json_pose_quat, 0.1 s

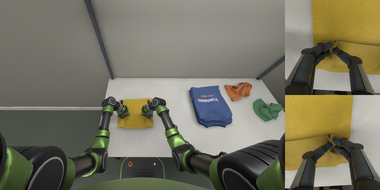R 479 -37 829, 0 0 -100, -4 -100 0, 0, tips 0 -8 145, 12 9 145, -12 7 146. L 478 153 829, 0 0 -100, 4 -100 0, 0, tips 0 7 145, 12 -10 146, -12 -9 146. Base. Head 0 57. Camera 103 0 1740, 54 0 -84, 0 -100 0
{"right": {"position": [0.479, -0.037, 0.829], "rotation": [0.001, -1.000, 0.018, -0.002], "gripper": 0.000, "thumb": [0.000, -0.008, 0.145], "index": [0.012, 0.009, 0.145], "middle": [-0.012, 0.007, 0.146]}, "left": {"position": [0.478, 0.153, 0.829], "rotation": [0.001, 1.000, 0.018, -0.002], "gripper": 0.000, "thumb": [0.000, 0.007, 0.145], "index": [0.012, -0.010, 0.146], "middle": [-0.012, -0.009, 0.146]}, "base": [0.000, 0.000, 0.000], "head": [0.001, 1.000]}

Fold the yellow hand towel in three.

{"right": {"position": [0.490, -0.037, 0.830], "rotation": [0.000, -1.000, 0.018, -0.002], "thumb": [0.000, 0.019, 0.128], "index": [0.012, -0.011, 0.136], "middle": [-0.012, -0.013, 0.135]}, "left": {"position": [0.490, 0.152, 0.829], "thumb": [0.000, -0.021, 0.127], "index": [0.012, 0.012, 0.135], "middle": [-0.012, 0.013, 0.135]}}
